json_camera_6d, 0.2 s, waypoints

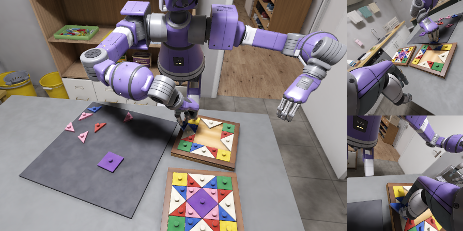R 44 22 825, -1 74 68, 85 -35 39, 4, tips 15 30 125, 16 55 126, 7 44 70, -10 41 62. L 381 -11 740, -1 74 67, 73 -45 51, 25, tips 15 -27 124, 21 -67 125, 4 -67 125, -12 -67 122. Base. Camera 638, 1 -74 -67
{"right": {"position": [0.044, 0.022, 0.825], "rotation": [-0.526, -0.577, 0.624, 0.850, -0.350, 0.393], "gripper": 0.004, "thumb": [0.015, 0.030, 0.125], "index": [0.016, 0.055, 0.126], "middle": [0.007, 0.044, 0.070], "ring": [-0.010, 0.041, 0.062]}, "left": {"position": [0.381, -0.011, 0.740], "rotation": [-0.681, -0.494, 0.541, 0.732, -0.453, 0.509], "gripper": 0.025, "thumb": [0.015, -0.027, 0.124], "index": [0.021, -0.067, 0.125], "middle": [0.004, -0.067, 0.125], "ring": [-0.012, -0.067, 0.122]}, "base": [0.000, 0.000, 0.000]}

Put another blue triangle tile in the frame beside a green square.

{"right": {"position": [0.058, 0.025, 0.822], "rotation": [-0.379, -0.621, 0.686, 0.925, -0.249, 0.285], "gripper": 0.000, "thumb": [0.016, 0.035, 0.123], "index": [0.017, 0.050, 0.124], "middle": [0.007, 0.044, 0.070], "ring": [-0.010, 0.041, 0.062]}, "left": {"position": [0.381, -0.011, 0.740], "rotation": [-0.681, -0.494, 0.541, 0.732, -0.453, 0.509], "gripper": 0.025, "thumb": [0.015, -0.027, 0.124], "index": [0.021, -0.067, 0.125], "middle": [0.004, -0.066, 0.125], "ring": [-0.012, -0.067, 0.122]}, "base": [0.000, 0.000, 0.000]}
